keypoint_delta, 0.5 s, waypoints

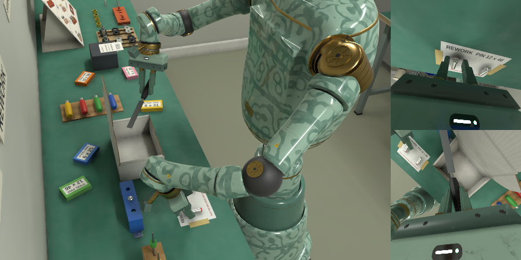R -133 743 1048, -8 95 -31, -97 0 25, 18. L 8 964 753, 41 90 13, -32 1 95, 29. Base. Camera 984, 2 65 76, 100 -3 0

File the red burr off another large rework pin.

R500500499482500506517500497 L500505500500500500500500500 B500500500
